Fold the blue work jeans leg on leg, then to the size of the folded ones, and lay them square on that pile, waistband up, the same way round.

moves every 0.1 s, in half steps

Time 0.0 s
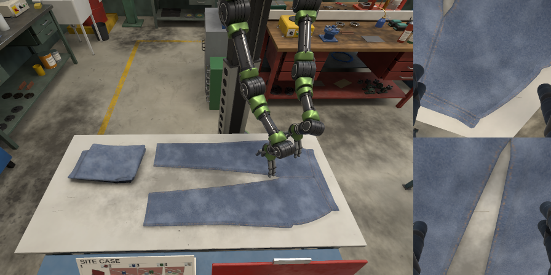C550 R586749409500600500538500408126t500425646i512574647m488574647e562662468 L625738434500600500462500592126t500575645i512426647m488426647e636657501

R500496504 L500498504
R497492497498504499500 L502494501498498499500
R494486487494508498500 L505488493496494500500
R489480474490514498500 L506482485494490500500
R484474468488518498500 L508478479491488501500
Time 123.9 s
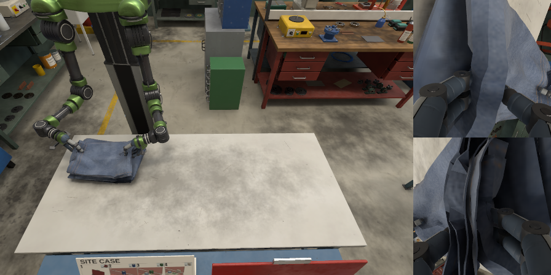C550 R320750431565571473435571527011t500480645i512507646m488507646e297720534 L393750426433571479432429479004t500516646i512495647m488495647e416720523

R494528500 L506530500
R496528500 L506528500
R496526500 L506526500
R496526500 L504524500
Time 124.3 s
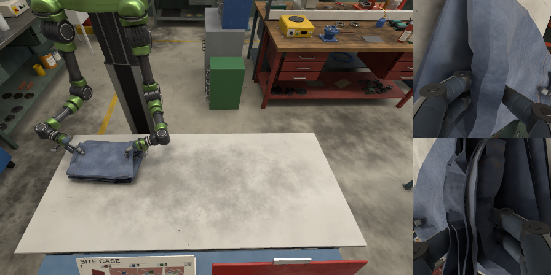C550 R319756431565571473435571527011t500480645i512507646m488507646e297720533 L394755425433571479432429479004t500516646i512495647m488495647e417720522

R496524500 L504524500
R496522500 L504522500
R496520500 L504520500
R497520501 L504518500
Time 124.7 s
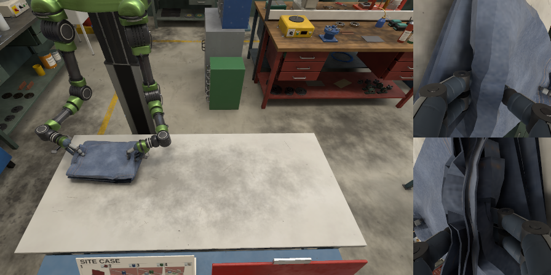C550 R318759431566571473435571527011t500480645i512507646m488507646e296720532 L395759425432571479432429479004t500516645i512495647m488495647e417720521

R497518501 L504516500
R497516501 L503516499
R497512501 L503512499
hold
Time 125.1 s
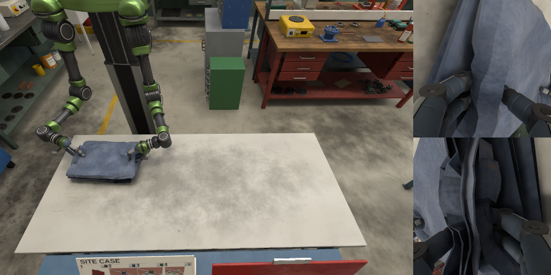C550 R318761431566570473435571527011t500479645i512507646m488507646e296720532 L395761425432570479433429479004t500517645i512495647m488496647e417720521

hold
hold
hold
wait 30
R501500503i500484492 L500496500
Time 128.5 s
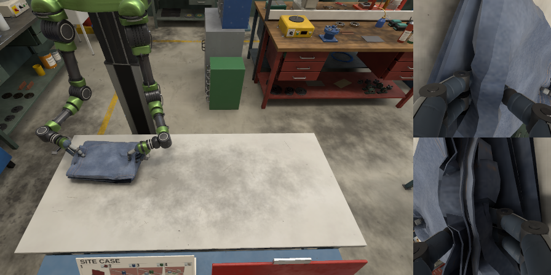C550 R318761431566570473435571527011t500479646i512506646m488507646e296720531 L395761425432571479433429479004t500517645i512495647m488496647e418720520

R501494503t500519492i500491495m500492495 L500490500t500482492i500511493m500510494
R501492503t500502498i500510500m500510500 L500488500t500500498i500491499m500490499
R499492502t500488500i500523501m500524501 L502488501t500517500i500475500m500475500
R499492502t500484500m500525501 L501490503t500521500i500476499m500476500
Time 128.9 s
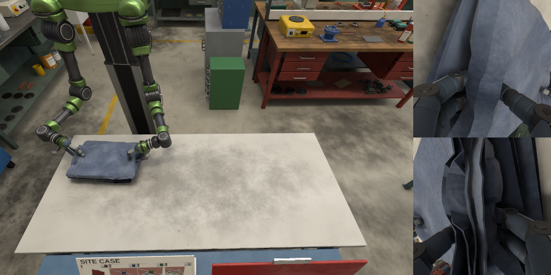C550 R318760431566570473435571527022t500476645i512515646m488514646e296720532 L395760424433571479432429479017t500521645i512486647m488487646e417720521

R499494502t500484501i500526500m500526501 L501492503t500521500i500473499m500474500
R499496502t500492500i500522499m500523500 L499494504t500509500i500479499m500478499
R499496502t500498500i500521499m500520500 L499496504t500502500i500481499m500481499
R499498502500500500500t500501500i500518499m500519500 L499498502i500484500m500483500
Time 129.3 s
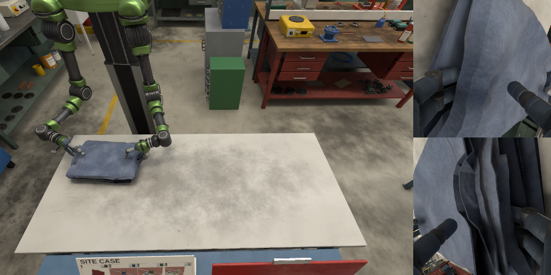C550 R318758431565571473435571527053t500462645i512532645m488532645e296720532 L396758425433571479432429479054t500538645i512467645m488467645e417720521

R499500502i500516500m500517500 L499498502t500498500i500486500m500486500
R499500504i500514500m500515500 L499498502i500488501m500487501
R499500504i500513501 L499498502
R499498504i500511501m500512501 L499498504m500490501
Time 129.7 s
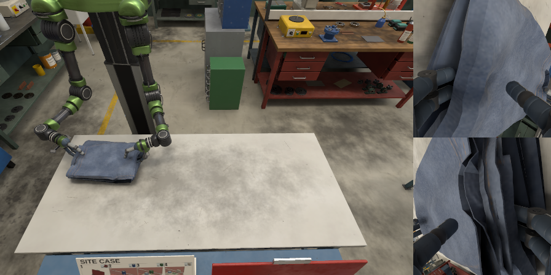C550 R318757431565571473435571527058t500463646i512539645m488538645e296720532 L396757424433571479432429479058t500537645i512461645m488461645e417720521

R499498504i500510502 L499498504i500492501m500492501
R499498504i500508502 L500496504i500494501m500493501
R499498504i500506502m500507502 L500496504i500495502m500495501
R495498507i500505501m500505501 L505496504i500497502m500496501
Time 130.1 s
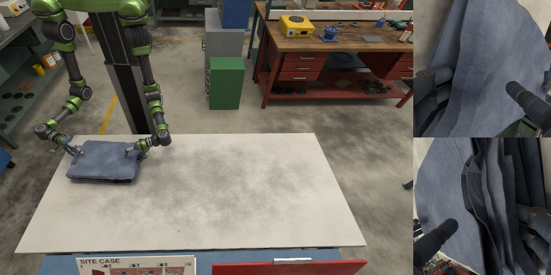C550 R318756431565571473435571527061t500463646i512541647m488541646e296720532 L396756425433571479432429479061t500537645i512459646m488459646e417720521

R490500509i500503501m500504501 L510498506i500499501m500498501
R483502511i500502501m500502501 L516500508i500500501m500500501
R479502511i500501500m500501501 L520500510i500501500m500501500
R476500512i500500499m500501500 L524500511i500502500m500501500
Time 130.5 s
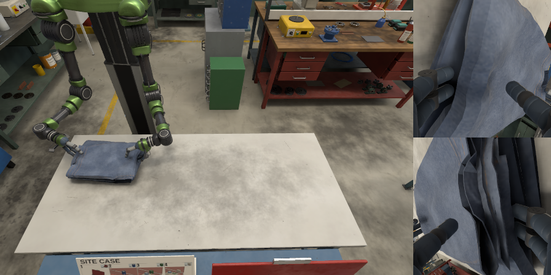C550 R316756432565571473435571527060t500463646i512541648m488540647e296720533 L398756425433571479432429479060t500537645i512460648m488460647e418720522

R473500515i500498500m500501500 L528498511i500502500m500502500
R468498516i500495500m500501500 L532496512i500504499m500502500
R466496517i500495500m500498500 L534494511m500503500
R464494516m500496499 L535494514i500503499m500503499
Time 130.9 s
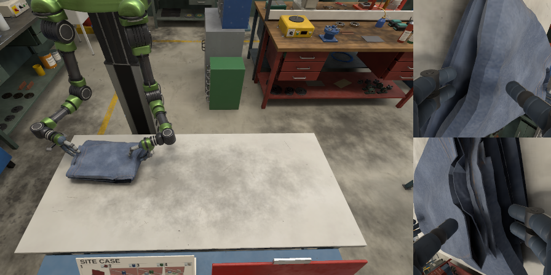C550 R311756434566571473435571527059t500463646i512538647m488540647e296720533 L402756427433571479432429479057t500537645i512463647m488462647e418720522

R464492516m500496499 L538492513
R466488517 L537488514
R466486515m500498500 L534484511
R471482514 L530482512
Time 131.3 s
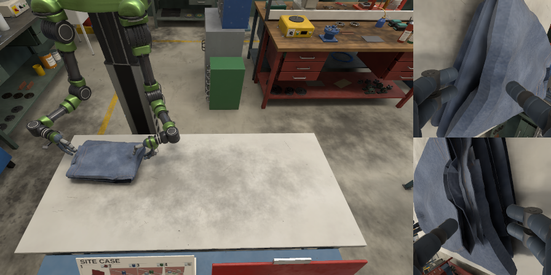C550 R306754436566570473435571527056t500463646i512536647m488536646e295720534 L408754429433571479432429479055t500537645i512464646m488464646e420720522

R473480513 L526480510
R477476510 L524476509
R481474510 L521474508
R484474509 L517472506
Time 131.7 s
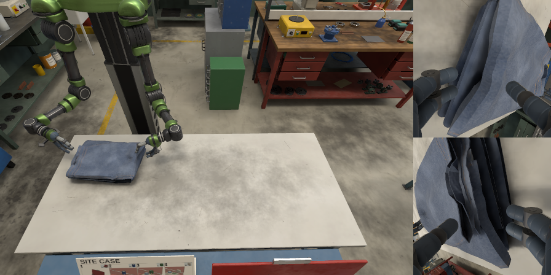C550 R302751438565571473435571527056t500463646i512536647m488535647e294720534 L412751430433571479432429479055t500537645i512464646m488464646e421719521

R486474508 L512474507
R489476506 L510476506
R492478505 L507478505
hold
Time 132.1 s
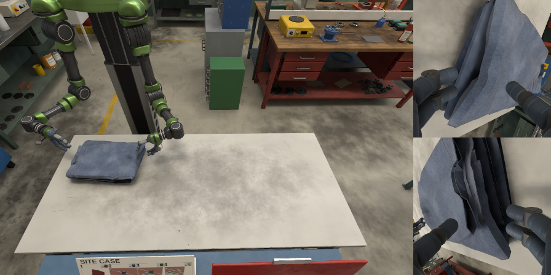C550 R300747438565571473435571527056t500463646i512536647m488535647e294720534 L414747431433571479432429479055t500537645i512464646m488464646e421719521

hold
hold
R499498502 L502498501
hold
hold
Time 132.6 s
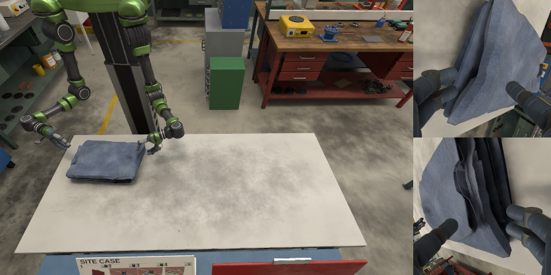C550 R299746438565571473435571527056t500463646i512536647m488535647e294720534 L415746431433571479432429479055t500537645i512464646m488464646e421719521

R497494501t500492500i500508500m500509500 L494496500500502496500t500509500i500492500m500491500
R495490502500502500500t500483500i500516500m500517500 L486492497499504491500t500517500i500483500m500483500
R490484503t500476500i500523500m500524500 L479488494499508487500t500524500i500476500m500476500
R488482504500504500500t500474500i500526500m500526500 L475484492498508484500t500526500i500478500m500474500
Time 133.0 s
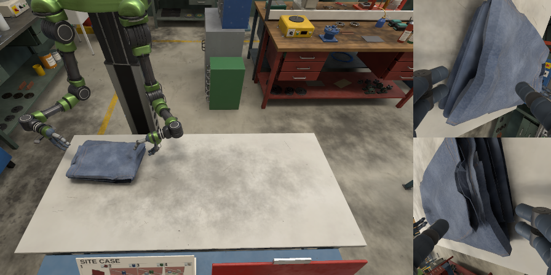C550 R299745438565571473435571528086t500448646i512551648m488551647e294720534 L413745430435573480429432480086t500552646i512449647m488449647e421719521

R486478503500504500500t500481500i500519500m500519500 L471482491496510481500t500522500i500481501m500481501
R486476503500504500500t500489500i500514499m500513500 L468480490497510480500m500489500
R486472503500506500500t500493499i500508499m500508499 L464476488496512477500t500507500i500491500m500493500
R483470504 L462474487496512477500i500495499
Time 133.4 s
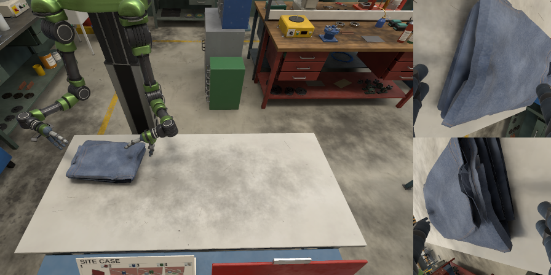C550 R296742439565571471436571529126t500428646i512573647m488572647e293720534 L408743428442580482421440485126t500574646i512429648m488428647e420719519

R481470504500506500500 L458470488495512474500
R481468505500506500500 L455468489493512474500
R481466505500506500500t500499500 L453464488491512473500
R480464507500506500500 L451460488489512472500
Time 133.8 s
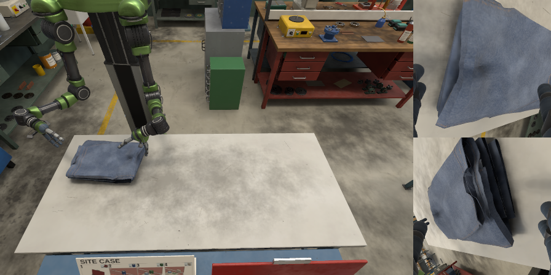C550 R293737439564571469437571532126t500425645i512574647m488574646e293720534 L402738426453587483413452493126t500576646i512426647m488426647e418719517

R479462509498506499500 L451454488487510472500
R479462509498508499500 L449452489487510472500
R479460509500508500500 L445448492485508473500
R479460511500508500500 L445446494484508475500
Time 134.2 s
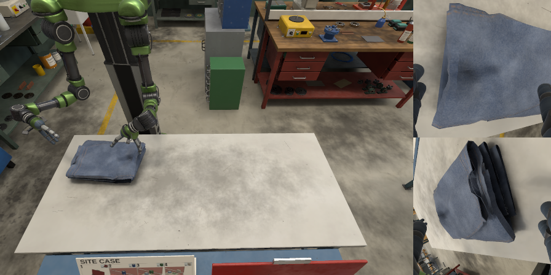C550 R290732440563570467438571533126t500425645i512574647m488574646e293720535 L395732424465592480407464500126t500576646i512426647m488426647e416718514

R479460511500508500500 L444442495482506476500
R480460512500506500500 L444438495482506476500
R482462512500506500500 L444436500481504478500
R482462512500506500500 L444434502480502479500
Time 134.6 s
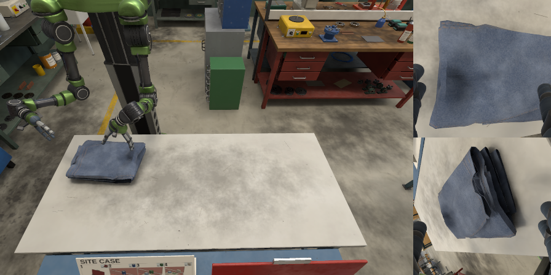C550 R287725441561571464439571536126t500425645i512574647m488574646e292720535 L385722422479593471402480507126t500576646i512426647m488426647e412718511

R483462515500508500500 L447436505479502481500
R485462516 L448434508479502483500
R485464516500506500500 L451434511478502485500
R488466515500506500500 L452436514479500488500
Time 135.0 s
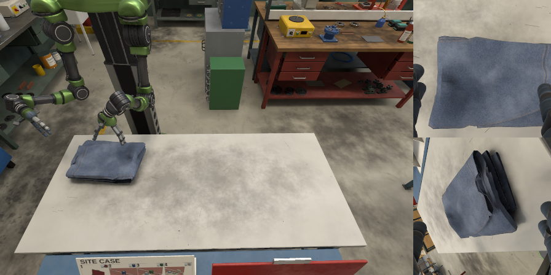C550 R284719443560571462441571539126t500425645i512574647m488574646e291720535 L377711423488591460401491509126t500576646i512426647m488426647e408717510

R489468513500506500500 L456438515480498490500
R491470513500506500500 L457440516481498493500
R491472513 L463444518482498495500
R491474512500504500500 L467448519482498495500
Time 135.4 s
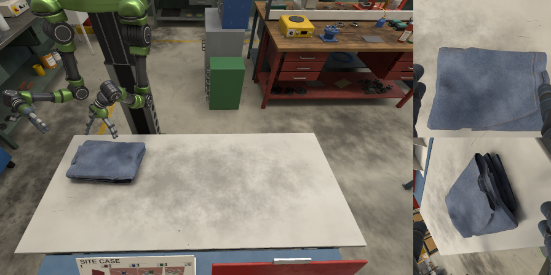C550 R282714445558571460442571540126t500425645i512574647m488574646e291720535 L370702425493587451400497509126t500576646i512426647m488426647e404716508

R493476512500504500500 L471452519484498496500
R494478510500504500500 L474456518486500497500
R496482511500504500500 L476460517487500499500
R496484509 L482466514489500500500
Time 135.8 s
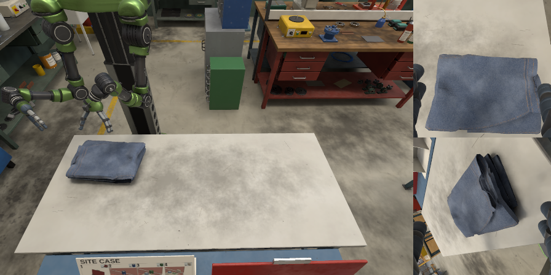C550 R280711447557571459443571542126t500425645i512574647m488574646e291720535 L365694427495583444400500509126t500576646i512426647m488426647e402716508

L489476511
hold
hold
hold
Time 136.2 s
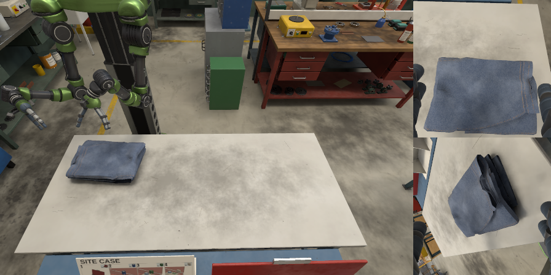C550 R280710447557571458443571542126t500425645i512574647m488574646e291720536 L363691428495581441400500508126t500576646i512426647m488426647e401716508

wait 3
R504498501 L504500501
hold
hold
L504500501
hold
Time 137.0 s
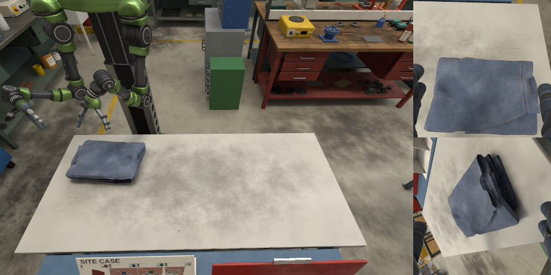C550 R280710447557571458443571542126t500425645i512574647m488574646e291720536 L364692428495581441400500508126t500576646i512426647m488426647e401716508

hold
hold
hold
hold
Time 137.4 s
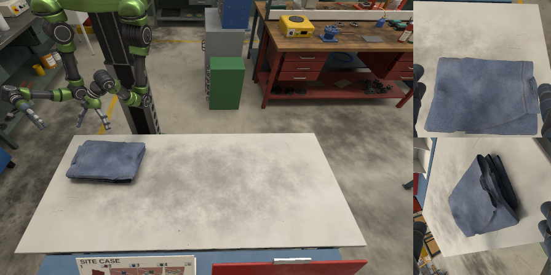C550 R280710447557571458443571542126t500425645i512574647m488574646e291720536 L364692428495581441400500508126t500576646i512426647m488426647e401716508

hold
hold
hold
hold
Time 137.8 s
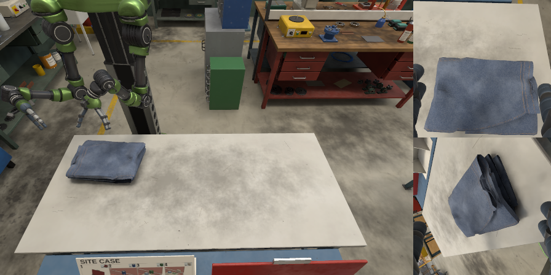C550 R280710447557571458443571542126t500425645i512574647m488574646e291720536 L364692428495581441400500508126t500576646i512426647m488426647e401716508

done
